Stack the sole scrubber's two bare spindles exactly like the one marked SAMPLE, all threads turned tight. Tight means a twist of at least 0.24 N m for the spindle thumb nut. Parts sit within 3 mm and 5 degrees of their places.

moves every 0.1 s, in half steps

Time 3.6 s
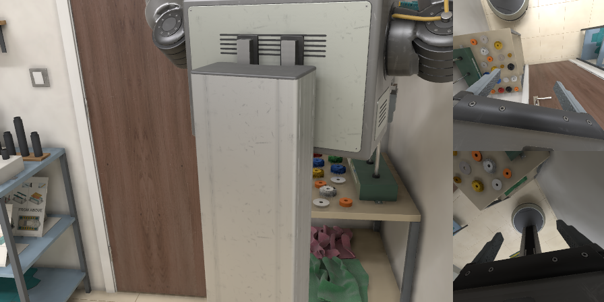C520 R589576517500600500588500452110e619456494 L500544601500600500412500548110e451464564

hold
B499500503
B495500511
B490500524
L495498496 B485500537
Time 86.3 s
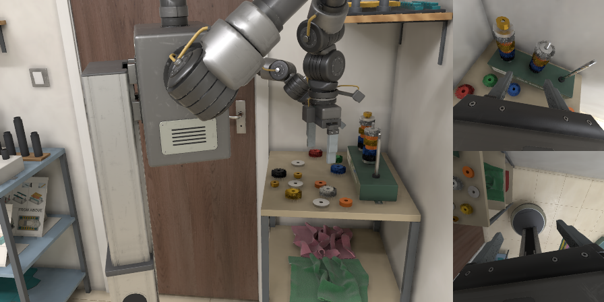C520 R556591496500600500521500402110e559471457 L601612620575567504505501400065e495555651

L396522568499476502500
L402534574499478502500
L415548579500478500500
L423562580500478500500
L436578579500476500500
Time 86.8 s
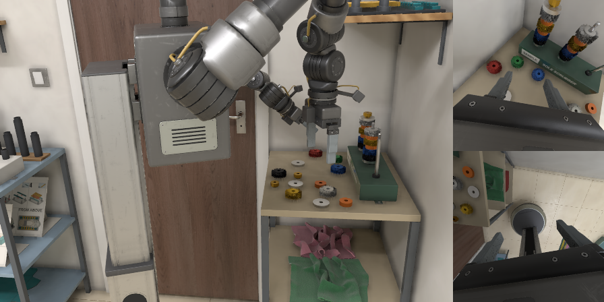C520 R556592496500600500521500402110e559471457 L576622640572567519526500403065e475553657

L449586573500478500500
L462594561500480500500
L473594550500482500500
L487576529
L493556514
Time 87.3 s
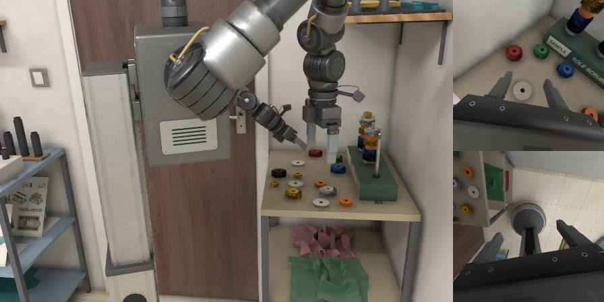C520 R556592496500600500521500402110e559471457 L569643652568567529539500408065e471560655

L496532505
L497518501
L500508500500498500500
hold
hold
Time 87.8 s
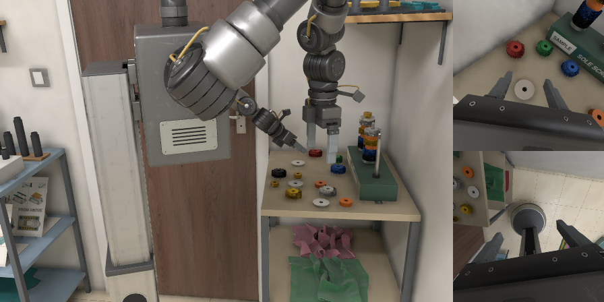C520 R556592496500600500521500402110e559471457 L569647652568567529539500408065e472563654

L500498500
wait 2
L500516500
L500536500
L501558498e520532486
L501564498e519536484
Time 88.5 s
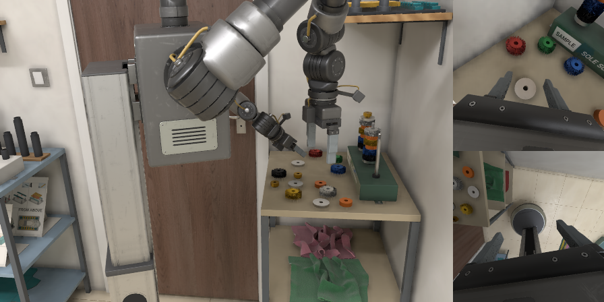C520 R556592496500600500521500402110e559471457 L569652652568567529540500408065e474566653

L501556498e516532485
L498540499e511524489
L500518500
hold
hold
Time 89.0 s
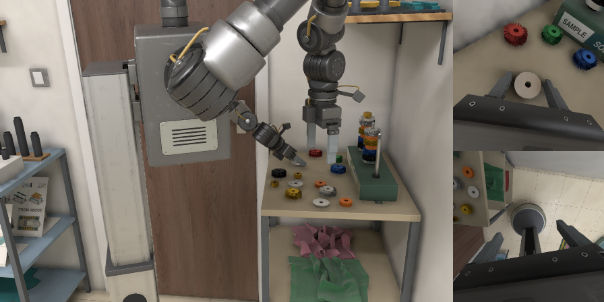C520 R556592496500600500521500402110e559471457 L569661652568567529539500408065e476571651

L501500498500500500478
hold
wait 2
L498498499
hold
L500496500
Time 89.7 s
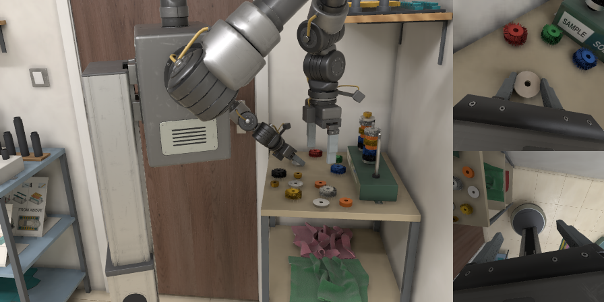C520 R556592496500600500521500402110e559471457 L569661652568567529539500408049e476571651

L503480499500500500492
L506456496
L516426487501504498500
L526406476500508500500
L542394462500516500500
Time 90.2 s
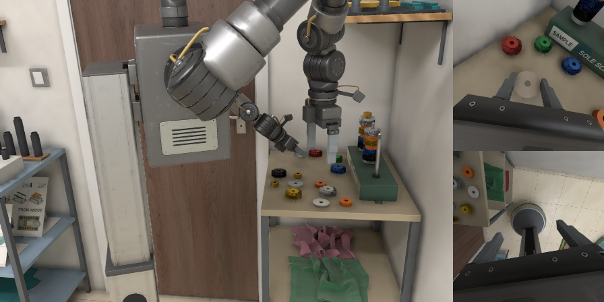C520 R556592496500600500521500402110e559472457 L572649650569567528538500407049e475565653

L552398451500522500500
L562406444500526500500
L567408440500526500500
L571416437500526500500
L576420434500526500500
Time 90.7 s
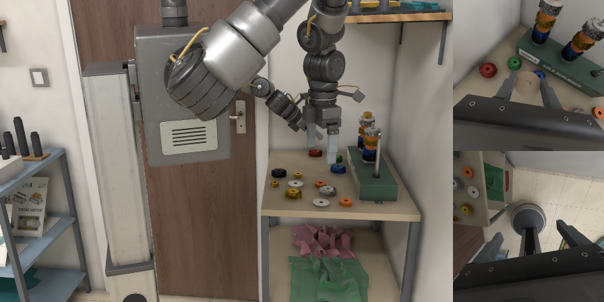C520 R556592496500600500521500402110e559472457 L586626637573567514519500402049e480558655

L579424431500526500500e569480487
L582428430500526500500
L582432428500524500500
L581440432500522500500
L576446439500516500500
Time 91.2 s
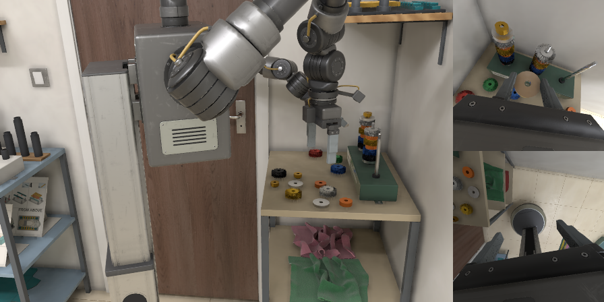C520 R556592496500600500521500402110e559471457 L605610621574567499498500400049e498554650

L565456452500510500500
L544472467
L526484482
L511494493
hold
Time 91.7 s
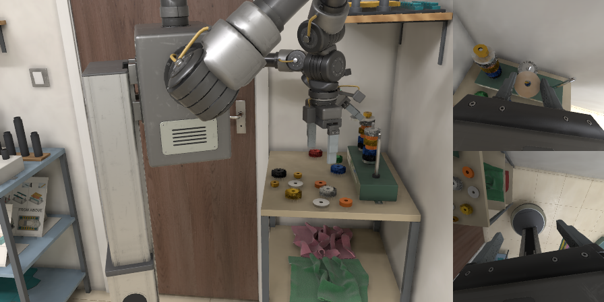C520 R556592496500600500521500402110e559471457 L616603613574567496494500400049e508552646

hold
hold
hold
L516494497
L533488497
L553486496
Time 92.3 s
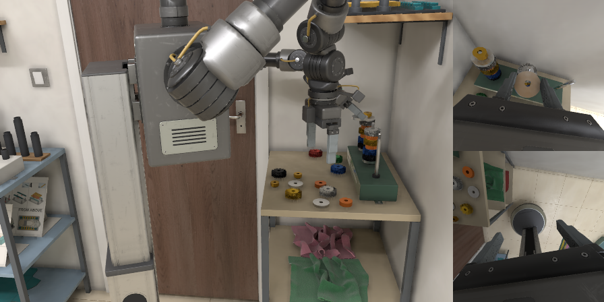C520 R556592496500600500521500402110e559471457 L618602613574567496494500400049e511552644

L560494495
L553510494
L537524497
L520526499
L508524501
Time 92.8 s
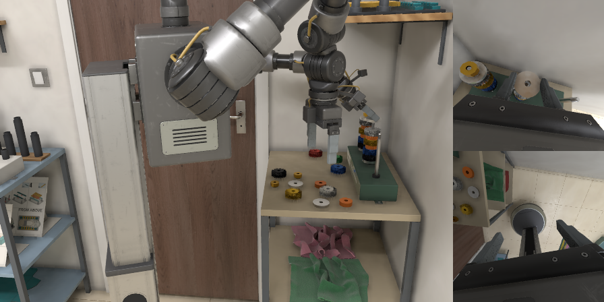C520 R556592496500600500521500402110e559471457 L629605612574567495494500400049e519554638

L500526500
L498530499
L499530497
L500526500500500500515
L500518500
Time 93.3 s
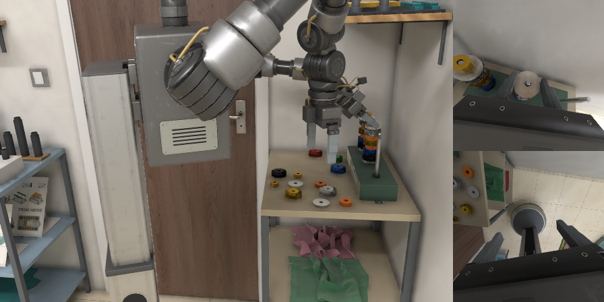C520 R556592496500600500521500402110e559471457 L629612612574567496494500400049e519557637

L500506500
hold
L496498499
L480498501
L458500504
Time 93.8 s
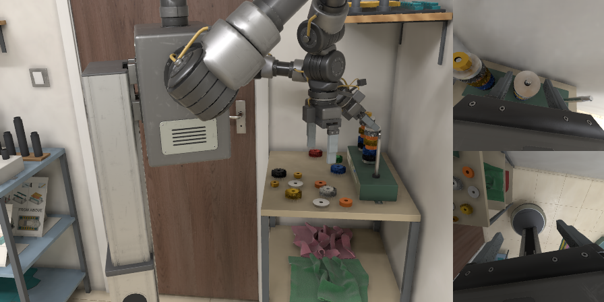C520 R556592496500600500521500402110e559471457 L628613612574567496494500400064e518558638

L427506507
L405514509500500500479
L389526512
L387536511500498500500
L387544511e411500539
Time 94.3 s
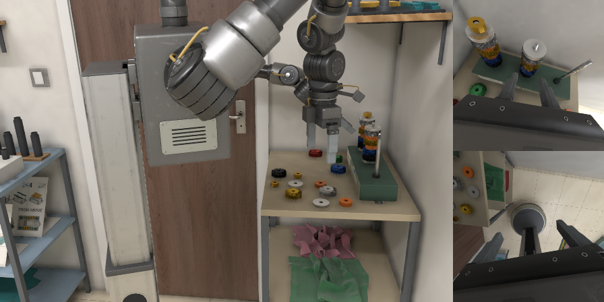C520 R556592496500600500521500402110e559471457 L607617614574567496494501400043e500559648

L391550511e413502532
L391556511500498500500
L396560510
L397562513500498500500
L401566512500498500500
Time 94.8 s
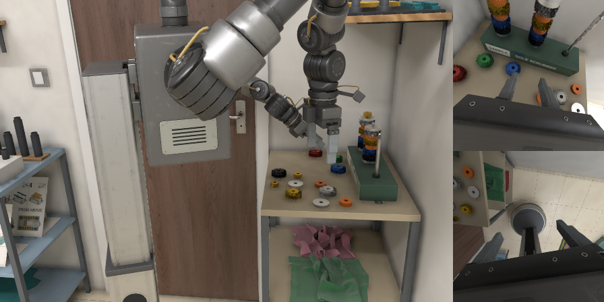C520 R556592496500600500521500402110e559471457 L581630617574567498496501400043e480560654

L411568509
L426564509500498500500
L449554504
L469542503
L485528501
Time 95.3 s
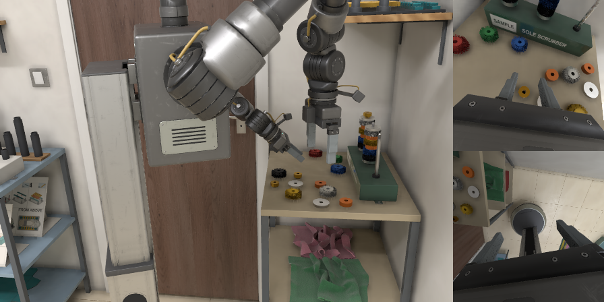C520 R556592496500600500521500402110e559471457 L565644619574567498497501400043e470564654

L491516501
hold
L498502499
hold
hold
L500518500
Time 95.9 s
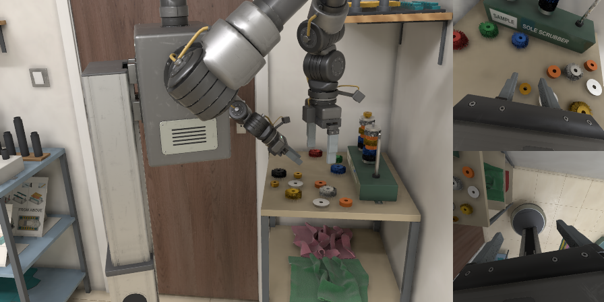C520 R556592496500600500521500402110e559471457 L564646619574567499497501400043e469565654

L501536498
L499558497
L501564498
L498556499
L500540500
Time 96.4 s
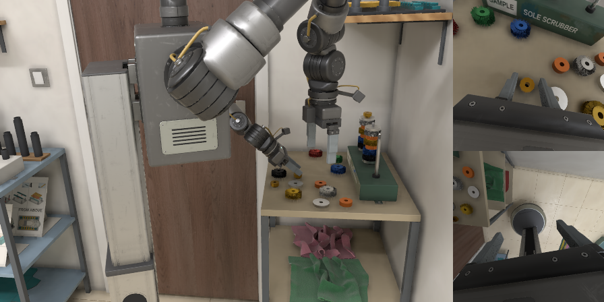C520 R556592496500600500521500402110e559471457 L564658619574567498497500400043e472572651

Le508510495
L500506500
hold
L498500499500500500478
hold
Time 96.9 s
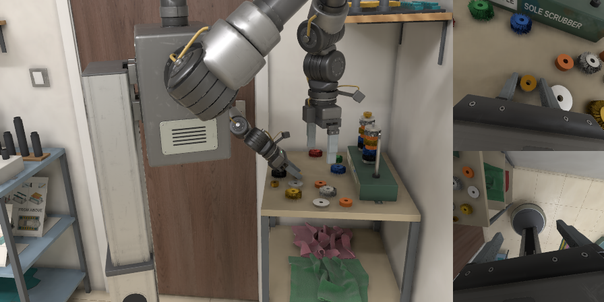C520 R556592496500600500521500402110e559471457 L564661619574567498497501400043e473573650

hold
hold
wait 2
L502496501
L503480499
L507458498
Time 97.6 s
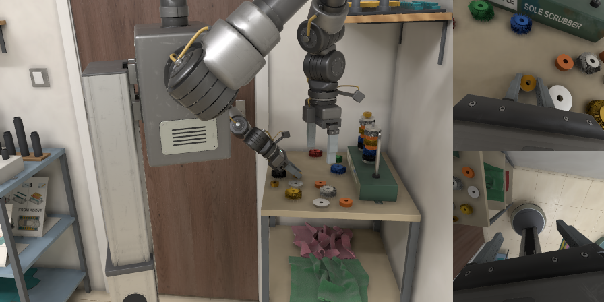C520 R556592496500600500521500402110e559471457 L564660619574567498497501400029e473573651

L516428497
L529408496
L547396494
L560396493498502499500
L571400492
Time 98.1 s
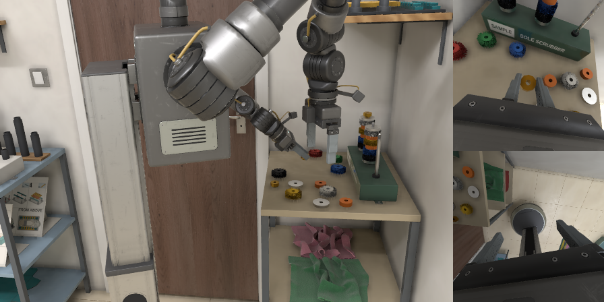C520 R556592496500600500521500402110e559471457 L572639618575567498497500400029e474563654

L578406491499504502500e552466503
L585412489e565470497
L589416491
L592422488500502500500
L594426488
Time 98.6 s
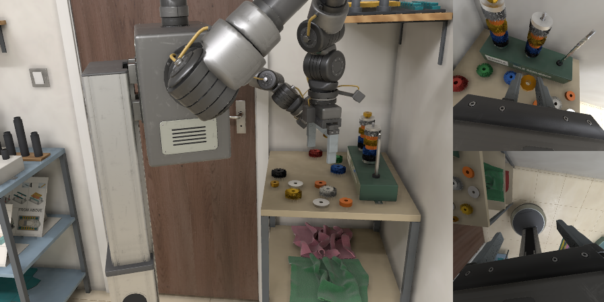C520 R556592496500600500521500402110e559471457 L592618616574567496495500400029e489557653

L596432489
L589440491500502500500
L576454492
L560464493
L543476495
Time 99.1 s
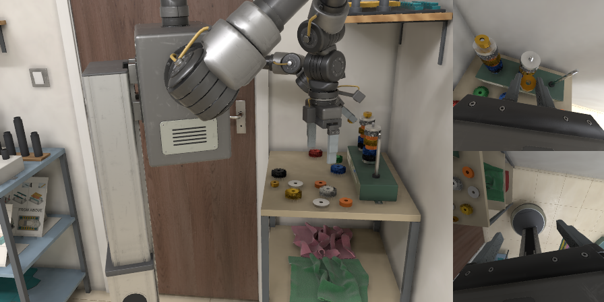C520 R556592496500600500521500402110e559471457 L612605614574567495494500400029e505553647

L529484496
L515490499
L509494499
hold
hold
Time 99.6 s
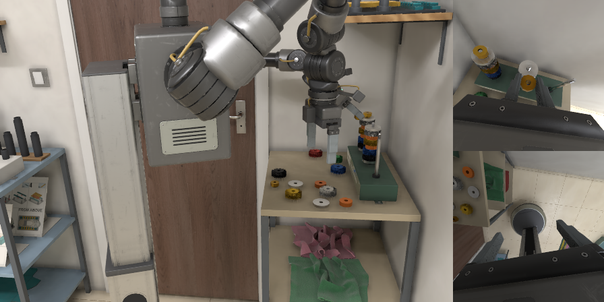C520 R556592496500600500521500402110e559471457 L616603613574567495494500400029e509553645

hold
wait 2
L516494497
L531490497
L549488495
L553492494
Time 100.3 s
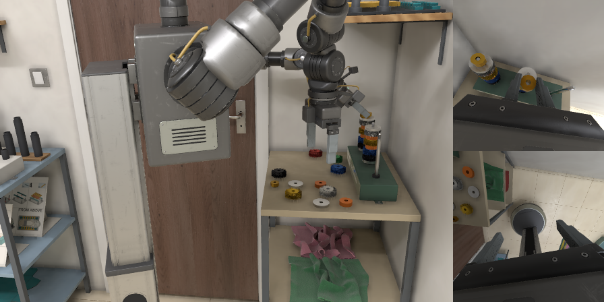C520 R556592496500600500521500402110e559471457 L623602613574567495494500400029e513552643

L549506495
L538518495
L522524500
L509522499
L500520500
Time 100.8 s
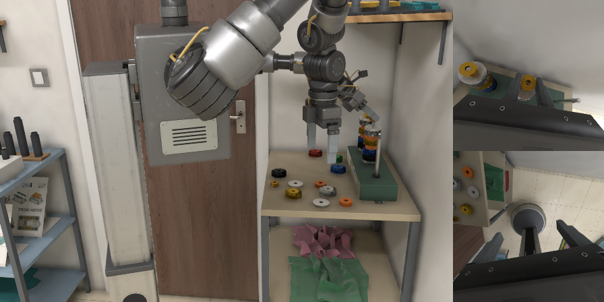C520 R556592496500600500521500402110e559471457 L630606612574567495494500400029e520554638

L499520497
L500516500
L500512500500500500513
hold
hold
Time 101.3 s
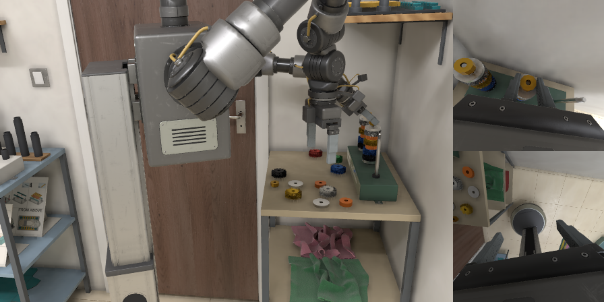C520 R556592496500600500521500402110e559471457 L629609612574567495494500400039e519556637

L500502500
L496500499
L480498497
L460494493500500500523
L432498483500504500500e452494536
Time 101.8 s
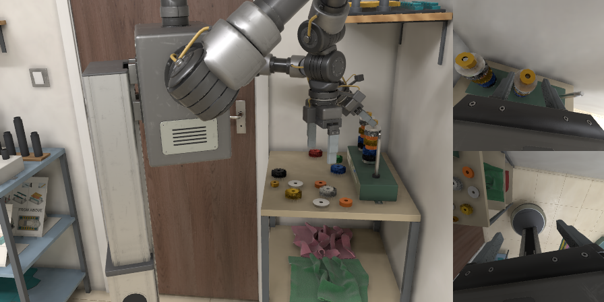C520 R556592496500600500521500402110e559471457 L626609612574567495494500400056e517556639

L409502468500508500500
L399516451500516500500
L402526436500522500500
L408540425500526500500
L416544422500526500500
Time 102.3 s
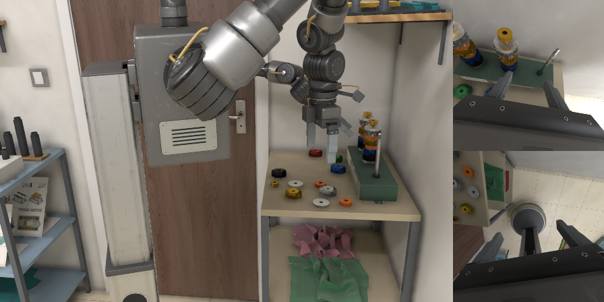C520 R556592496500600500521500402110e559471457 L602614598573567485479500402065e503558647

L422550417500524500500
L425554416500524500500
L429558416500526500500
L433564415500526500500
L440568416498526499500
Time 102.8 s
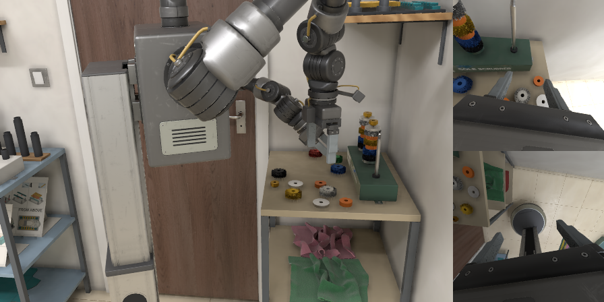C520 R556592496500600500521500402110e559471457 L585628578568567470459501409065e497566647

L441572418498524499500e494546481
L449572430500522500500e497544480
L459568440500518500500
L472558460500512500500
L482544474
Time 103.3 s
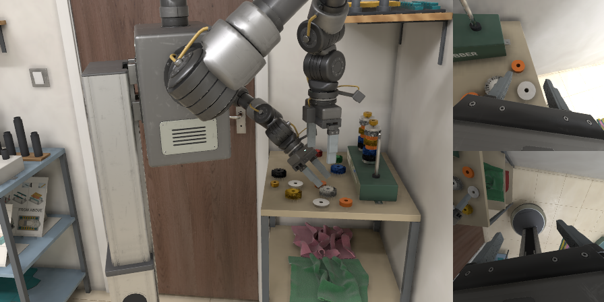C520 R556592496500600500521500402110e559471457 L575643564563567460446501416065e496577642

L493526489
L496516494
L499506497
hold
hold
L501518498
